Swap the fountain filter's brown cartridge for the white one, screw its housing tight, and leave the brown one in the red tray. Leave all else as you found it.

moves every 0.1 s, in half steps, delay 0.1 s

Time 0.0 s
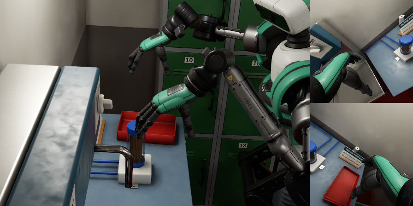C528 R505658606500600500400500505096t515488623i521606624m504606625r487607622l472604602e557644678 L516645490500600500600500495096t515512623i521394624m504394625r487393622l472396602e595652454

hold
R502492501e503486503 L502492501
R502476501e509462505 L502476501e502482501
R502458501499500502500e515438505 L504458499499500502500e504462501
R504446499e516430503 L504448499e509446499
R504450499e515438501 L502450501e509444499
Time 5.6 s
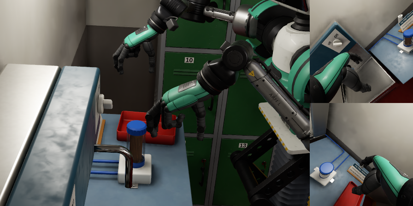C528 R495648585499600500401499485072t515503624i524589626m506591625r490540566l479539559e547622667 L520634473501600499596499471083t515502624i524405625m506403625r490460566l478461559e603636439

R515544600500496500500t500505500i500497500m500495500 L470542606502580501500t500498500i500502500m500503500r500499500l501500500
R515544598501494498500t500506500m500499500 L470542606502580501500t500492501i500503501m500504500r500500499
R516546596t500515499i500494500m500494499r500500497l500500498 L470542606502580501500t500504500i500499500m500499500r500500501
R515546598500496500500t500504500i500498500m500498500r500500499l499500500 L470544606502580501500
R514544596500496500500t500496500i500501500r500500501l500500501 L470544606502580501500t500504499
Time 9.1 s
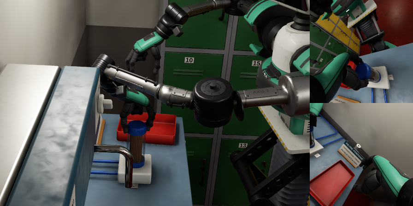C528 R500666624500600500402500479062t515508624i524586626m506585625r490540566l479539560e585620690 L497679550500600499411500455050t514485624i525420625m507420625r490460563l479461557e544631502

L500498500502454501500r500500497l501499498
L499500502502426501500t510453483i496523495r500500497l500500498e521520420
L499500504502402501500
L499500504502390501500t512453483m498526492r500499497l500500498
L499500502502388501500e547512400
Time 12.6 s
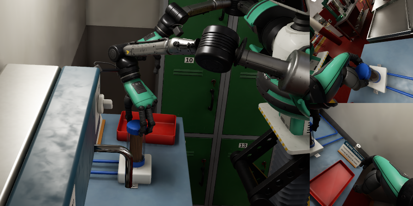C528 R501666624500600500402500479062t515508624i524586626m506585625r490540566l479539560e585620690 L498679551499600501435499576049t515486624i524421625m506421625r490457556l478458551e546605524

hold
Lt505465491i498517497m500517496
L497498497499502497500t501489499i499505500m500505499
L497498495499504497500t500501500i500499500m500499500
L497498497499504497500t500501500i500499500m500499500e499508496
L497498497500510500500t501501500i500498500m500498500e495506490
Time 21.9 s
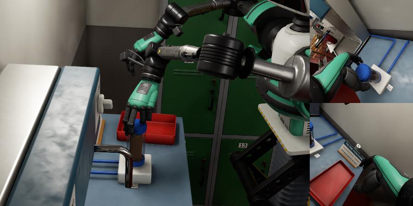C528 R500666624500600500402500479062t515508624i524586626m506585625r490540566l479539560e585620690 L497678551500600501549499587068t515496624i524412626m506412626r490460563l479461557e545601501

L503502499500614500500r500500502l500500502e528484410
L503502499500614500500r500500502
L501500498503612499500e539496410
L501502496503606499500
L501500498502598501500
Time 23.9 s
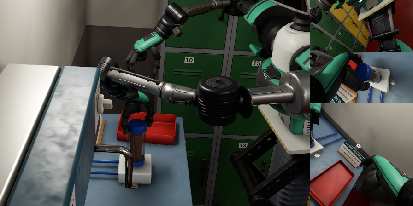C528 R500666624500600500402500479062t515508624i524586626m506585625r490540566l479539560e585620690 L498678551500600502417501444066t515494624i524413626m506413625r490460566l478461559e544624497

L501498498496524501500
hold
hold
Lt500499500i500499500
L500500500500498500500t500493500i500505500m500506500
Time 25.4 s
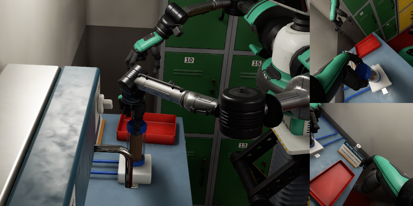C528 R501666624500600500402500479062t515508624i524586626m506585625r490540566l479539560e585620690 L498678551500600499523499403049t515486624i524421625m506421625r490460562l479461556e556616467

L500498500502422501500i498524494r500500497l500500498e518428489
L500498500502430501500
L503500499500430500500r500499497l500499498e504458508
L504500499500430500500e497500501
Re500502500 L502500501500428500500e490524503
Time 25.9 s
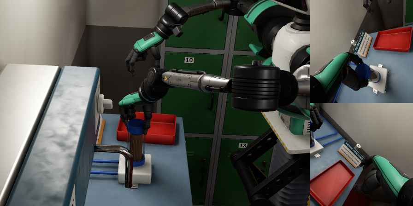C528 R500666624500600500402500479062t515508624i524586626m506585625r490540566l479539560e585620690 L498678551501600500579499439049t514485624i524421625m506421625r490459558l479460553e558604466

L502498501500418500500r499499498l500499498
L502498501499402502500
L502498501497392501500
L502498501497388501500r500498499e458500581
L500498500498388499500
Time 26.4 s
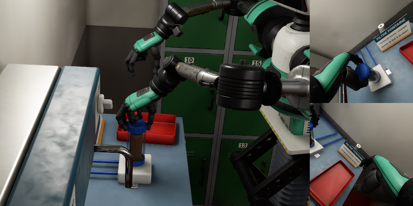C528 R500666624500600500402500479062t515508624i524586626m506585625r490540566l479539560e585620690 L498678551500600501597500524049t514485624i524421625m506421625r490458556l478459551e550606479

L500498500498388499500e465508596
L503498499498388499500e473504599
L503498499497388501500
L502498501498388499500
L502498501498390499500e491524575
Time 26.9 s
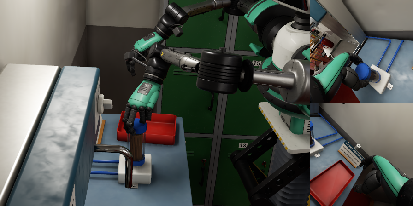C528 R500666624500600500402500479062t515508624i524586626m506585625r490540566l479539560e585619690 L497678551500600501528499596049t515486624i524422625m506421625r490457556l478459551e543611502

L502496501498390499500
L502498501498390499500e499522565
L502498501498414499500e504504550
L506498502498450499500e504482537
L504498501498472499500e511452542
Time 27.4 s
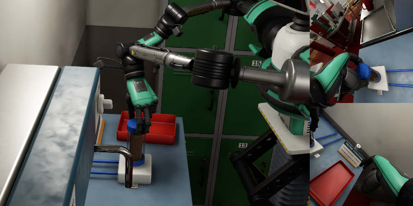C528 R500666624500600500402500479062t515508624i524586626m506585625r490540566l479539560e585620690 L498678551500600500449500586049t515486624i524422625m506421625r490457556l478459551e543613516

L503498499500476500500e512446544
L503498499500476500500e514460539
L502496501498482499500e510482533
L500496500498490499500
hold
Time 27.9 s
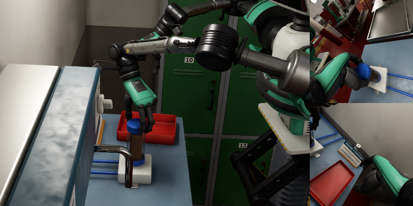C528 R500666624500600500402500479062t515508624i524586626m506585625r490540566l479539560e585620690 L498678551499600500434500575049t515486624i524422625m506421626r490457556l478459551e546605525

hold
hold
L500500500500500500500
hold
hold
hold
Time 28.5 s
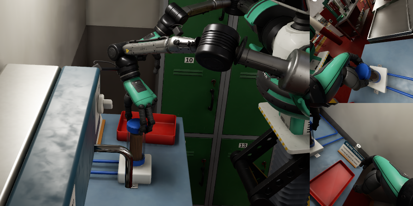C528 R501666624500600500402500479062t515508624i524586626m506585625r490540566l479539560e585620690 L498678551499600501434499575049t515486624i524422625m506421626r490457556l478459551e546605525

L502498501498502499500t503466491i498517497m500518495
L502496501499504497500t501490499i499505500m500506499
L502498501499506497500t500501500i500499500m500499500
L502498501500508500500t499501500i500499500m500499500e497504490
L502498501500526500500t499501500i500498500m500498500e496500480
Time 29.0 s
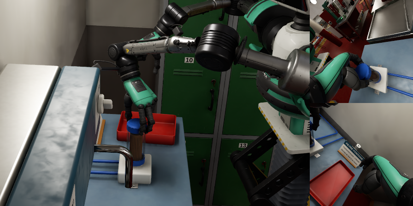C528 R500666624500600500402500479062t515508624i524586626m506585625r490540566l479539560e585620690 L498677551500600500437500577053t516488624i524420626m506419626r490457556l478459551e546605525

L501500498500550500500t499502500i500498500m500498500e494494473
Re500504500 L501502498500580500500t499506500i500494500m500494500r500501502l500501501e493496451
L502498501501602498500t499509499i500491499m500492499r500502504l500501503e491506427
L500498500500612500500t500505500i500495500m500495500r500504505l501503504e494504418
L500498500501614503500t500501500i500499500m500499500r500502506l501501505
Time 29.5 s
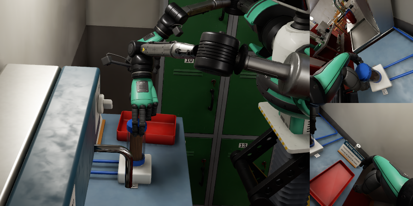C528 R500666624500600500402500479062t515508624i524586626m506585625r490540566l479539560e585619690 L498677551501600500498500600068t515495624i524412625m506412626r490458558l478460553e544605513

L502502501500614500500t500498500i500502500m500501500r500500504
L500496500500614500500r500499503l500500502
L503502499500614500500r500500502l500500502e524470415
L503500499500614500500t500499500r500500502
L501500498501614498500r500500502l501500502e535488408
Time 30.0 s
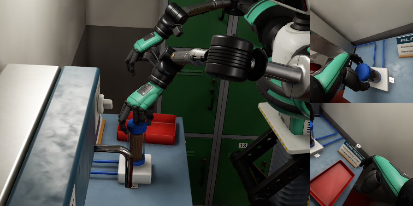C528 R500666624500600500402500479062t515508624i524586626m506585625r490540566l479539560e585619690 L498677551500600500592500540066t515494624i524413625m506413625r490460564l478461558e550597487

L501502498503612499500
L501502498503606499500l500500501e538506420
L501502498503598499500
L499500497503586499500
L497500497502574501500e513512475
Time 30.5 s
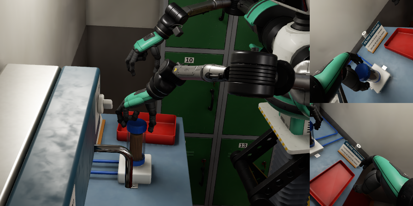C528 R500666624500600500402500479062t515508624i524586626m506585625r490540566l479539560e585620690 L498677551500600499586499448065t515494624i524413625m506413625r490459566l478461559e558599469

L496500499502568501500
L496502499503568499500e499558478
L498502499503570499500e494586481
L499502497501574498500
L499500497501580498500
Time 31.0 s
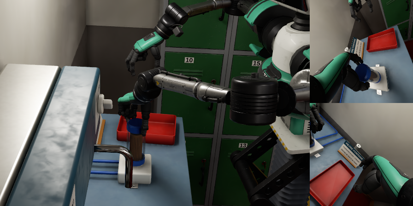C528 R500666624500600500402500479062t515508624i524586626m506585625r490540566l479539560e585619690 L498677551500600499536499407065t515493624i524413625m506413625r490459566l478461559e557613465

L500504500501594498500
L499502502500606500500
L499500502500612500500e453524590
L499500502500612500500
L500498500498602499500
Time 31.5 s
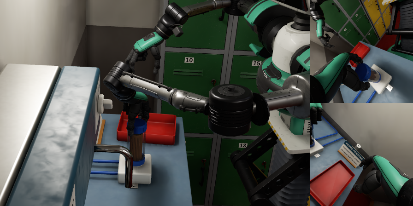C528 R500666624500600500402500479062t515508624i524586626m506585625r490540566l479539560e585620690 L497677550499600501444500417065t515493624i524413625m506413625r490459566l478461559e547623483

L500498500498586499500e475496599
L500500500498566499500
L500498500496546501500
L501500498496524501500
hold
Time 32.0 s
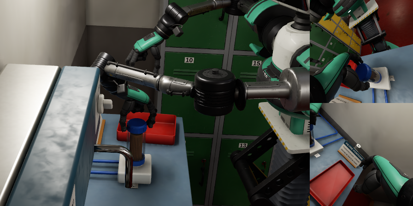C528 R500666624500600500402500479062t515508624i524586626m506585625r490540566l479539560e585620690 L498677551500600501409500458065t515493624i524413625m506413625r490459566l478461559e543623501

hold
hold
L500500500t500496500i500504500m500503500
L500500500500492500500t500490500i500510500m500509500
L500500500500472500500t500488500i500513500m500512500
L500500500500448500500t500488500i500512500m500512500e510498440
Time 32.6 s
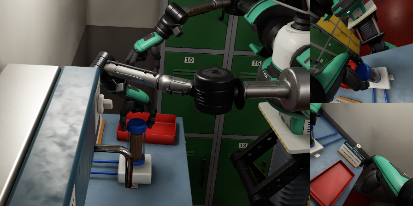C528 R500666624500600500402500479062t515508624i524586626m506585625r490540566l479539560e585620690 L498677551500600500411500454054t515488624i524419625m506418626r490459566l478461559e543623499

L501500498499420502500t501493500i499504500m500503499
L501500498499400502500t503474495i498511498m500510496r500500498l501499498
L499500497502390501500t505458488i497519496m499518494r500500497e542490388
L501500498502388501500t506453484i497523495m499521493l501500497
L503498499502390501500t506453483i497526494m500523493r500500497l500500498e548466415
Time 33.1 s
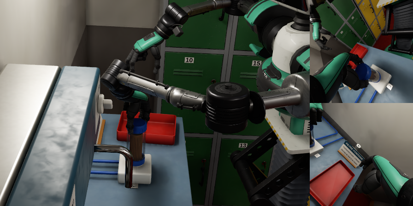C528 R500666624500600500402500479062t515508624i524586626m506585625r490540566l479539560e585620690 L497677550500600499474499403049t515485624i525421625m506421625r490459564l479460558e552621473

L502498501502394501500r500500497l500500498e539444441
L502498501501408503500m500524493l500500498
L502496501501422503500r500500497l501499498e518428489
L502496501502430501500
L504498501500432500500m500524492r500499497l500499498e506452508
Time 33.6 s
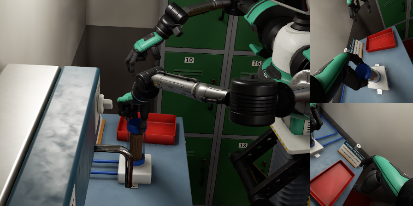C528 R500666624500600500402500479062t515508624i524586626m506585625r490540566l479539560e585620690 L498677550500600499551499414049t514485624i525421625m505421625r490459560l479460555e558608465

L504498501500430500500e497496503
L502498501499428502500
L502496501499418502500i497527494r499499498l500499498
L501496503497402501500
L501496503497392501500
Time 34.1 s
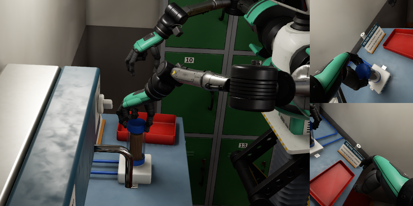C528 R500666624500600500402500479062t515508624i524586626m506585625r490540566l479539560e585620690 L498677550501600500594499465049t515484624i525420625m505421625r490458557l479459552e557603468

L501494503499388502500e459496583
L499494502499388502500
L499494502497388501500e465508596
L499494502497388501500
L499492502497388501500
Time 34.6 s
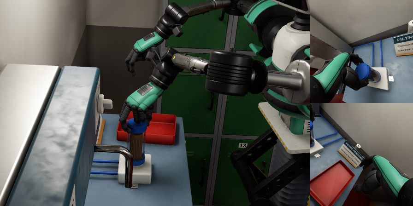C528 R500666624500600500402500479062t515508624i524586626m506585625r490540566l479539560e585619690 L498677551500600501572499569049t515485624i525421626m505421625r490458556l478458551e546606494

L500492500498390499500e482532583
L500492500498390499500e490522579
L499492502497388501500
L502494501497388501500e501518566
L503500499500412500500e503504547
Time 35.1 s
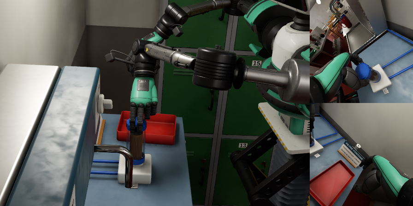C528 R500666624500600500402500479062t515508624i524586626m506585625r490540566l479539560e585620690 L498676551500600500478500597049t515485625i525421626m505421625r490458556l478458551e543613513

L502498501501448498500e505476540
L501500498501468498500e511452542
L499498497500472500500e514452545
L499496497499476502500e512466540
L498496499500486500500
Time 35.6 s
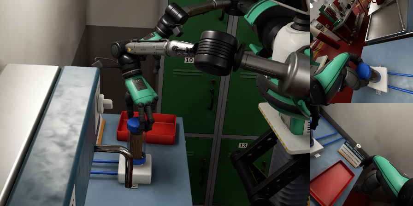C528 R501666624500600500402500479062t515508624i524586626m506585625r490540566l479539560e585619690 L498676551500600500437500578049t515485625i525421626m505421625r490458556l478458551e546604524

hold
hold
L500498500500500500500
hold
hold
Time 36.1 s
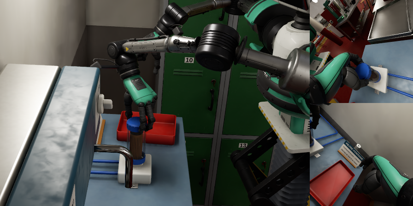C528 R500666624500600500402500479062t515508624i524586626m506585625r490540566l479539560e585619690 L498676551500600500434500575049t515485625i525421626m505421625r490458556l478458551e546605525

L499486502
L499468502500502500500
L499440502500510500500e501480485
L499416502500520500500e502474475
L500404500500524500500
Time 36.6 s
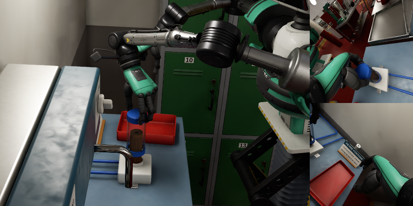C528 R500666624500600500402500479062t515508624i524586626m506585625r490540566l479539560e585620690 L497664551500600500440500580048t516485625i526421626m504421625r490458556l478458551e546601522

L499404496500522500500e518446491
L507416479500524500500t504454483i495527493m502524492r500499500e518438477
R501500496 L514434458500524500500e520436452
R499502472500492500500 L524464424500524500500
R498504444500484500500 L532492395498522499500
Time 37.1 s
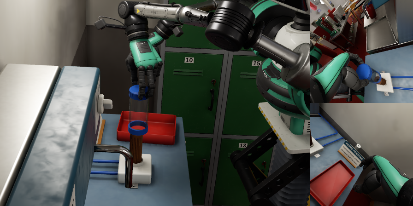C528 R500666622500600500403500477062t515508624i524586626m506585625r490540566l479539560e583620689 L500645543499600500460499592048t515485625i526421626m506421625r490457556l478458551e551585510

R497508415500478500500 L534504383499522497500
R495510397500472500500 L534506383501520498500e541468391
R495510391500470500500 L535506385501520498500e548474396
R497510389500468500500 L537506390499520497500e552484402
R497510389500468500500 L531504407498516499500
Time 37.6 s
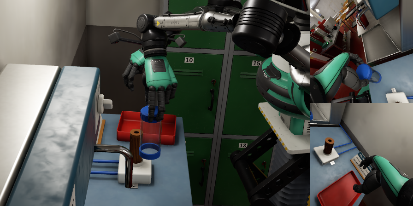C528 R499669599500600500410500456062t515508624i524586626m506585625r490540566l479539560e568625683 L509647515500600501477499597048t515485625i526421626m506421625r490457556l478458551e560577486

R496510389499468502500 L522504429498512499500
R496510389499470502500 L511500461
R497510391498470499500e433514431
R497510391498470499500 L499498502500500500500
R495510395497470501500
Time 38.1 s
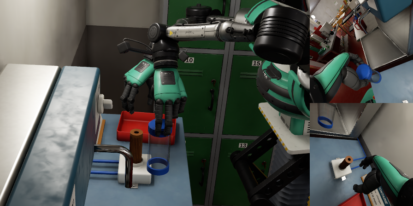C528 R498672569501600501427501432062t515508624i524586626m506585625r490540566l479539560e548632666 L513647502500600500484500599048t515485625i526421626m506421625r490457556l478458551e569577473

R497508410499474502500
R498506432499482502500
R500502464497490501500
hold
hold
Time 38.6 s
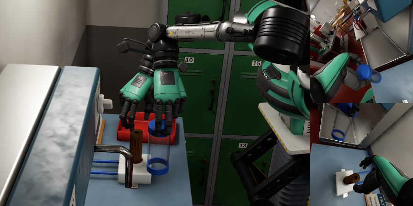C528 R498673550500600500440500420062t515508624i524586626m506585625r490540566l479539560e537634650 L513647502500600500484500599048t515485625i526421626m506421625r490457556l478458551e569577472

hold
R500500500
hold
L501498498
L501498498
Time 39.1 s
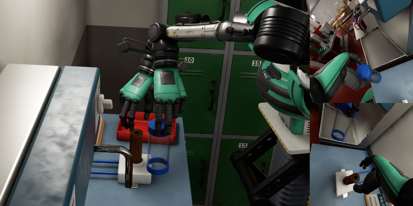C528 R498674550500600500440500420062t515508624i524586626m506585625r490540566l479539560e538634651 L513647502500600500484500599048t515485625i526421626m506421625r490457556l478458551e569577472

hold
hold
R497522501t500504500i500498500m500497500
R496544501t500506500i500495500m500495500
R497556501
R498556499t500505500i500495500m501495500
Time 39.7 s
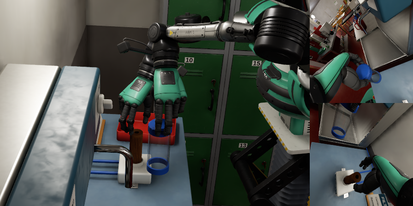C528 R497678551500600500440500420057t515511624i524584626m506583625r490540566l479539560e538636651 L513647502500600500484500599048t515485625i526421626m506421625r490457556l478458551e569577472

R500546500t500504500i500495500m501495500
R502532501t500504500i500495500m500495500
R502516501t500504500i500495500m500495500
Rt500504500i500495500m500495500
Rt500504500i500494500m500495500 Li494528493m501523493
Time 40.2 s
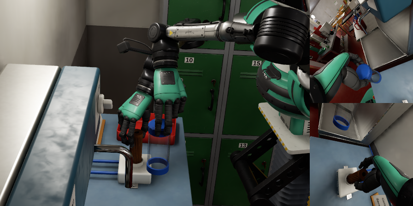C528 R497689551500600500440500420043t515518624i524576626m506575625r490540566l479539560e539640650 L513647502500600500484500599048t515485625i526421626m506421625r490457556l478458551e569577472

R500498500t500504500i500494500m500495500
Rt500504500i500494500m500495500
Rt500504500i500494500m500495500
Rt500499500i500494500m500499500
Rt500501500i500499500m500499500
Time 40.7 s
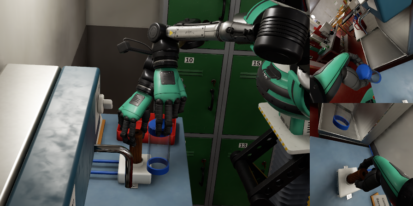C528 R497689551500600500440500420032t515521625i524567626m506569626r490540566l479539560e539640650 L513647502500600500484500599049t515485625i524421626m506421625r490457556l478458551e569577472

Rt500509499i499497499m500496499r500500499l500500499
Rt501517497i499495498m500493498r500500497l500500497
Rt501515497l501500497
Rt501515497i499493498m499492497r500500497
R500496500r500500497l501501497
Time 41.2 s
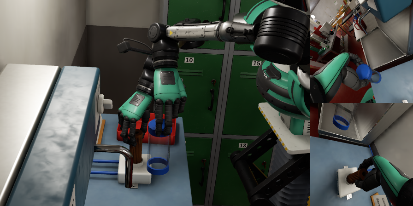C528 R497689551500600500440500420030t515522625i524566625m507568626r490540564l479539558e539640650 L513647502500600500484500599049t515485625i524421626m506421625r490457556l478458551e569577472

R500486500i499492498r500500497
R500470500r500500497
R500454500t501516496r500500497l500500498
R500446506500502500500t501517496i499492498m500492497l500500498
R502454532500510500500t501518496i499491498m500491497r500501497l500500498
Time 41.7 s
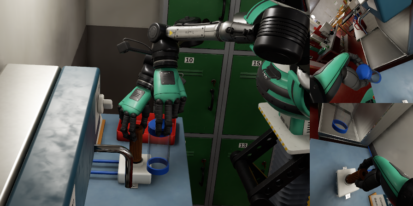C528 R497682551500600500440500420029t515522625i524566625m506567625r490540559l479540554e538637651 L513647502500600500484500599049t515485625i524421626m506421625r490457556l478458551e569577472

R500468563500518500500t501519496l500501498
R499490590501526498500t501519495i499490497
R498506605501532498500r499501499
R498516611500534500500
R499516609502534501500
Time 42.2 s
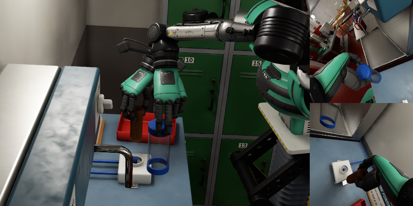C528 R496677569500600500426500433029t515523625i524566625m506567625r490541557l479541551e546634664 L513647502500600500484500599049t515485625i524421626m506421625r490457556l478458551e569577472

R499516609503534499500r500502499l500501499
R499516609501534498500
R499516609500534500500
R499516608502532501500
R499514590502528501500
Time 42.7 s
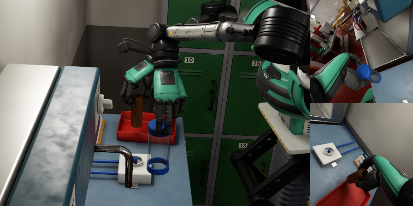C528 R496682602500600500407499463029t515523625i524566625m506567625r490543556l478542551e568629683 L513647502500600500484500599049t515485625i524421626m506421625r490457556l478458551e569577472

R498510567501520498500
R499504534501510498500
Lt503454483i496528493
R500500500
hold
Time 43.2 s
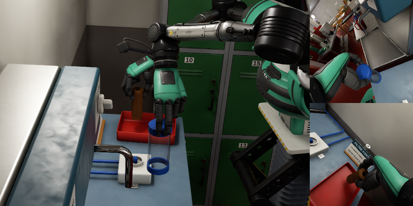C528 R496684614500600500403500474029t515523625i524566625m506567625r490543556l478542551e573627686 L513647502500600500484500599049t515485625i524421626m506421625r490457556l478458551e569577472

R502500501t503519496
R502510501
R500524500
R500538500
R500546500
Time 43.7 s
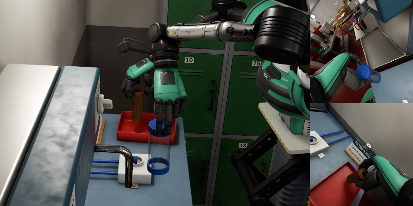C528 R496687614500600500403500474029t516522625i524566625m506567625r490543556l478542551e573628685 L513647502500600500484500599049t514485624i524421626m506421625r490457556l478458551e569577472

R501544498
R501534498
R502522501
R502514501
hold
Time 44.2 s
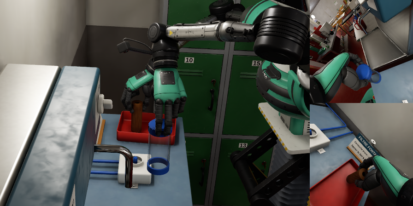C528 R496697614500600500403500474029t516522625i524566625m506567625r490543556l478542551e572631685 L513647502500600500484500599049t514485624i524421626m506421625r490457556l478458551e569577472

hold
hold
R500502500500504500500t501515496i498493498m500494498
Rt500505499i499498499m500498499
R500502500500504500500t500499500i500501500m500501500
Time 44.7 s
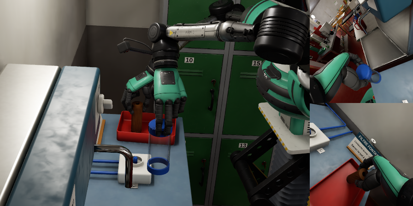C528 R496698614500600500403500476029t515522625i524566625m506567625r490543556l478542551e572631684 L513647502500600500484500599049t514485624i524421626m506421625r490457556l478458551e569577472

R500502500500506500500t500499500i501501500m500501500
Rt500498500i501502500m500502500
R500498500500504500500t501498500i500502500m500502500
R500482500t500495500i500507500m500506500r500499501l500499501
R500464500t500491500i499512500m500511500r500499502
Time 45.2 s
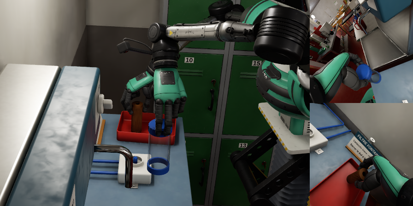C528 R496698614500600500402500479035t516519625i524569625m506570625r490543556l478542551e571632684 L513647502500600500484500599049t514485624i524421626m506421625r490457556l478458551e569577472

R500446500t500488500i500516500m500515500r500498506l501498505
R498434499500502500500t500492500r500499504l501499504
R476436496500508500500i500506500l501499506e483486494
R451448488500516500500r500498503l500499504
R420472479500524500500r500498503l500499504
